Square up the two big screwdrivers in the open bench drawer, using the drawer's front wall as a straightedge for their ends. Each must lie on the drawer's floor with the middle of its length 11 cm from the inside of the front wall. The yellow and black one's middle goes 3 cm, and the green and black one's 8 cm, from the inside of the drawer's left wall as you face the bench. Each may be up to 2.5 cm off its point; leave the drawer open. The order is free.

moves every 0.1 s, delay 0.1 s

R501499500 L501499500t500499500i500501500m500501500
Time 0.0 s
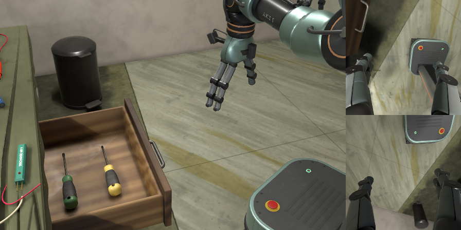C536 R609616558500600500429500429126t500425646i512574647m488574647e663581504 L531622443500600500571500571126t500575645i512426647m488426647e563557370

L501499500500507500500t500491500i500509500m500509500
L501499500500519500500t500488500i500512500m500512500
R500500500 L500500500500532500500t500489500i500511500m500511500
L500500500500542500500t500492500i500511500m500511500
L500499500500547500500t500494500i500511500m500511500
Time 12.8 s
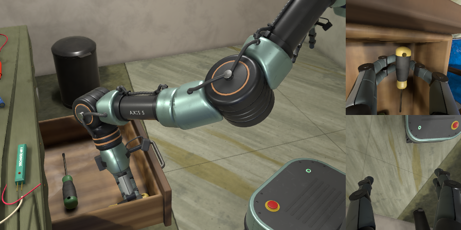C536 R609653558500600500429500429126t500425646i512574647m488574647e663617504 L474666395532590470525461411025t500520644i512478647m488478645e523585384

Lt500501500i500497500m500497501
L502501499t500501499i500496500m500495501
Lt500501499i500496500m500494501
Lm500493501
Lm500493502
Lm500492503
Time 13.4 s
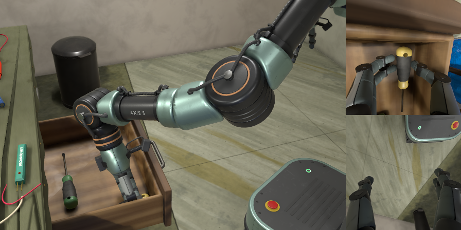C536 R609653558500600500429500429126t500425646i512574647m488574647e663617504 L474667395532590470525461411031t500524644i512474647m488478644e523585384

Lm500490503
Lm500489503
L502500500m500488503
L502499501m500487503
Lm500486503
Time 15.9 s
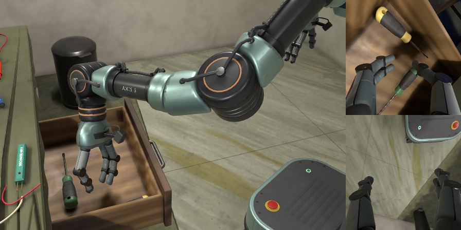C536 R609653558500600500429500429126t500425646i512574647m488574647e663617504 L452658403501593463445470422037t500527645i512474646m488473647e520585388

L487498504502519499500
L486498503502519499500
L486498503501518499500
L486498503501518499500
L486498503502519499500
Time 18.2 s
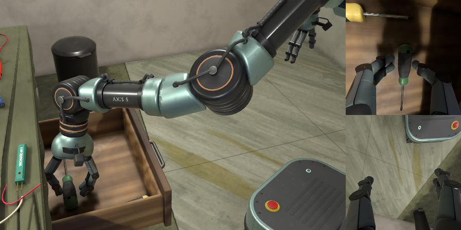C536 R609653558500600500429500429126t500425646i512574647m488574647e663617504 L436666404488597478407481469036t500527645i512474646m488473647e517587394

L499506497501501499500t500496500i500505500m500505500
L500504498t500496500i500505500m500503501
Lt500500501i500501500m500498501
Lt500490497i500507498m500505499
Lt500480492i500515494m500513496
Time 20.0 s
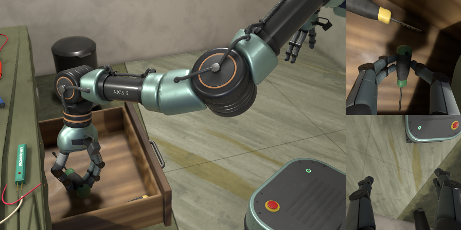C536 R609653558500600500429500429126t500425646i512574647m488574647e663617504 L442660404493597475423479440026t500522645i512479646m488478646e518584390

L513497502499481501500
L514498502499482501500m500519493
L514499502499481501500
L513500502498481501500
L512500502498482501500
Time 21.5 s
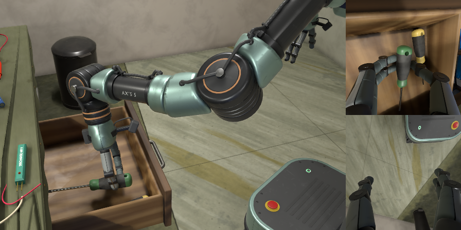C536 R609653558500600500429500429126t500425646i512574647m488574647e663617504 L462660407520594472514469406026t500522644i512479646m488479646e520586389

L509499501499487500500
L505498501499493500500
hold
hold
hold
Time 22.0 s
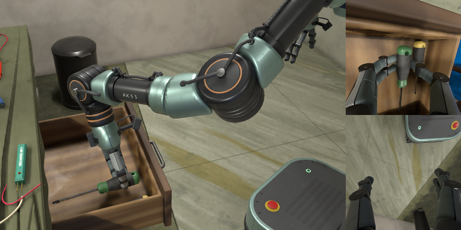C536 R609653558500600500429500429126t500425646i512574647m488574647e663617504 L466660407525593474530467411026t500522644i512479646m488479646e520586388

L504505498
L507511497
L508514497
L507513498
L506509498
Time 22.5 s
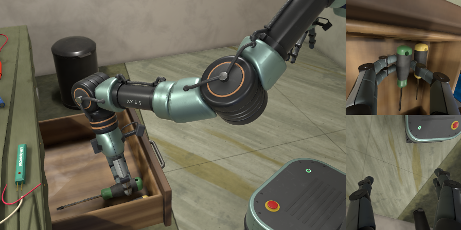C536 R609653558500600500429500429126t500425646i512574647m488574647e663617504 L468665406526593474530467410026t500522644i512479646m488479646e522587388

L504506499t500482493i500515495m500515495
Lt500494498i500505499m500505499
Lt500501500i500499500m500499500
Lt500501500i500498500m500497501
Lt500502500i500496500m500495501
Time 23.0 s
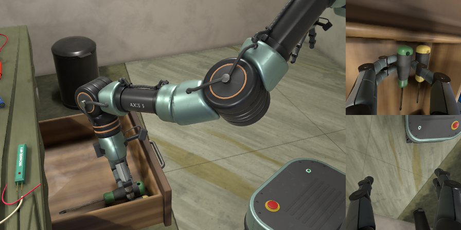C536 R609653558500600500429500429126t500425646i512574647m488574647e663617504 L469667406525593474530467410029t500525645i512478646m488479645e523588388

Lt500502499i500495500m500494501
Lm500493501
Lm500492502
L502501500m500491502
Lm500490502
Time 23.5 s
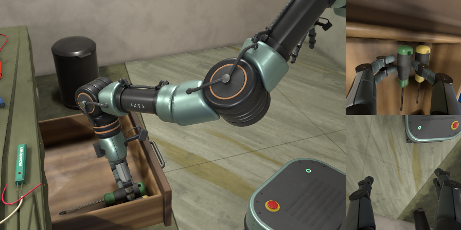C536 R609653558500600500429500429126t500425646i512574647m488574647e663617504 L469667406525593474530467411034t500527644i512475646m488478644e523588388

Li500497500m500490503
L502500501m500489503
Li500497501m500488504
Li500499500m500487503
L501500501m500487503
Li500501500m500486503
Lm500486503
L501500502m500485503
L499494503m500485503
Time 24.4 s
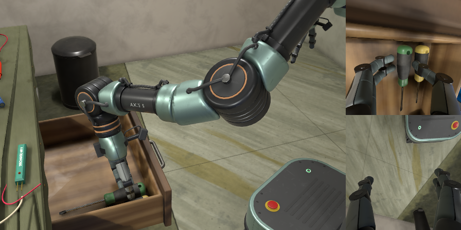C536 R609653558500600500429500429126t500425646i512574647m488574647e663617504 L469667406525593474530467411036t500527644i512473646m488476645e523588388

L497486505m500485503
L495476506501500500500
L494468505503500501500t500505501i500494500m500498499
L495463502505500502500t500512501i500488500m500498498
L495460500507500502500m500499498
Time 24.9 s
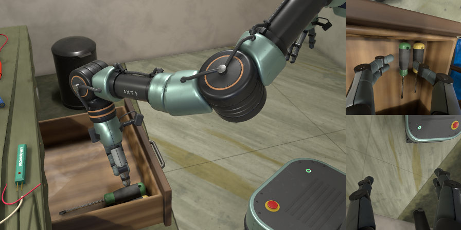C536 R609653558500600500429500429126t500425646i512574647m488574647e663617504 L467656408524594477531470410047t500530645i512470646m488462648e520583385

L497467500507500502500t500508500m500499499
L498476499506500502500
L499482498505500501500
L499481497504500501500
L500484499504500501500
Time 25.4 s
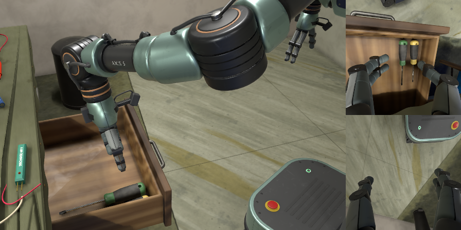C536 R609653558500600500429500429126t500425646i512574647m488574647e663617504 L465642408521597487531481407062t500540645i512462646m488461646e515560374

L500490502
Le495487503
hold
hold
hold
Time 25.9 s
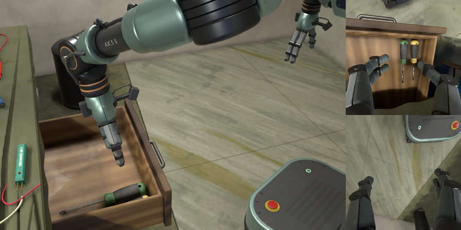C536 R609653558500600500429500429126t500425646i512574647m488574647e663617504 L464639408520597490531483406062t500540645i512462646m488461646e510544375

hold
hold
L502499499e498494502
Le497491503
hold
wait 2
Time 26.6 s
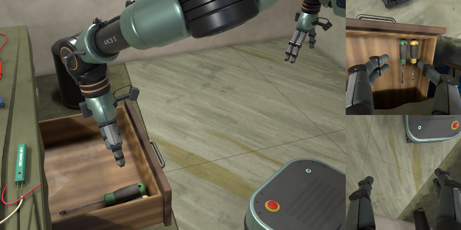C536 R609653558500600500429500429126t500425646i512574647m488574647e663617504 L464639408520597489531483406062t500540645i512462646m488461646e510542376

hold
R501498500
Le506511495
R501497500 L501499499e508518494
R501496500 Le508517495
R501495500 Le506513497
R501495500e500494500 Le506512498
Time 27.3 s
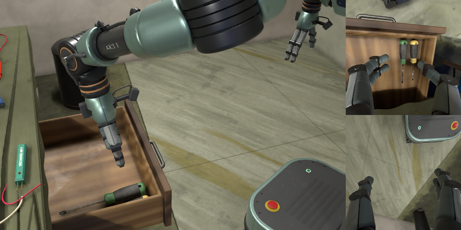C536 R609652558500600500429500429126t500425646i512574647m488574647e663616504 L464639408520597490531484406062t500540645i512462646m488461646e512547374

R501494500e500494500 Le505511499
R501494500e500494500 Le505509500
R501493500e500494500 Le504508500
R501493500e500493500 Le504508501
R501493500e500492500 Le504507501
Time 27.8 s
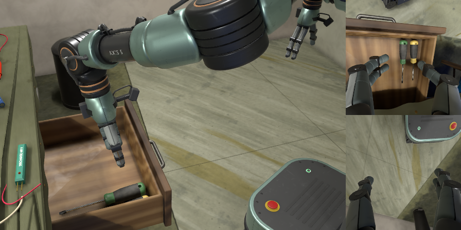C536 R609649558500600500429500429126t500425646i512574647m488574647e663613504 L464639408520597490531484406062t500540645i512462646m488461646e514552374

R501493500e500492500 Le504506502
R501493500e499493500 Le503505502
R501493500e499493500 Le503505502
R501492500e499493500 Le503504502
R501493500e500493500 Le503503502
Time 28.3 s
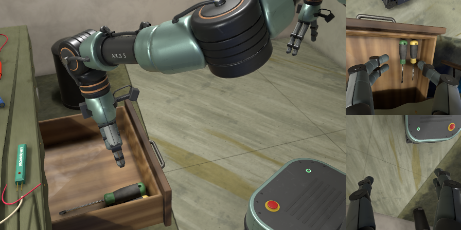C536 R609645558500600500429500429126t500425646i512574647m488574647e663609504 L464639408520597490531483406062t500540645i512462646m488461646e516555375

R501493500e500494500
R501494500e499494500 L501498500
R501494500e499495500
R500495500e499495500
R501496500e500496500
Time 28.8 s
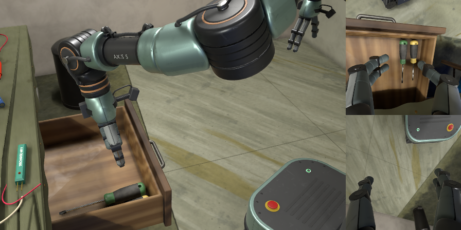C536 R609642558500600500429500429126t500425646i512574647m488574647e663606504 L464639408520597490531483406062t500540645i512462646m488461646e517556376

R501496500e500497500
Re500498500
R501498500
hold
hold
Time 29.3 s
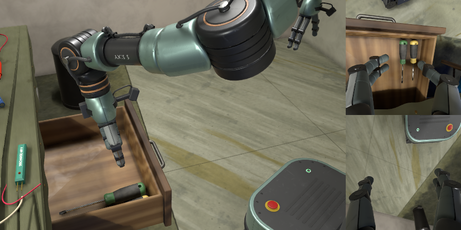C536 R609640558500600500429500429126t500425646i512574647m488574647e663605504 L464639408520597490531483406062t500540645i512462646m488461646e518557376

L500491499502500501500
L500485499503500502500
L500488499502500501500
hold
hold
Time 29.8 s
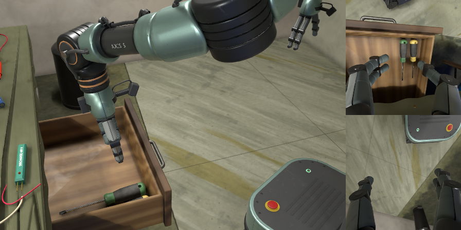C536 R609640558500600500429500429126t500425646i512574647m488574647e663605504 L464635408519598492531486406062t500540645i512461646m488461646e516549374

hold
hold
hold
L502498501
hold
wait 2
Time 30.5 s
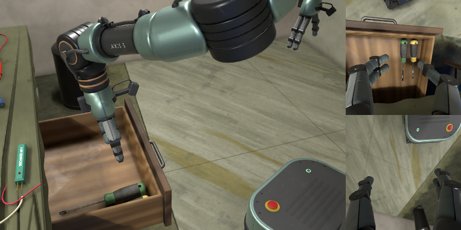C536 R609640558500600500429500429126t500425646i512574647m488574647e663605504 L464635408519598492531487406062t500540645i512461646m488461646e516549374

hold
hold
hold
hold
hold
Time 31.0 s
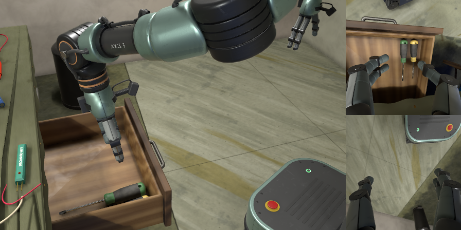C536 R609640558500600500429500429126t500425646i512574647m488574647e663605504 L464635408519598492531487406062t500540645i512461646m488461646e516549374

hold
hold
hold
hold
hold
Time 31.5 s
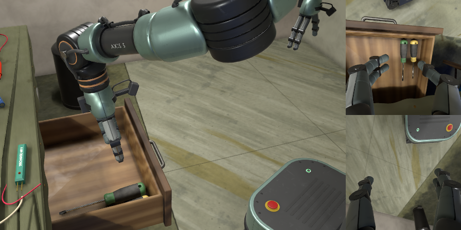C536 R609640558500600500429500429126t500425646i512574647m488574647e663605504 L464635408519598492531487406062t500540645i512461646m488461646e516549374

done
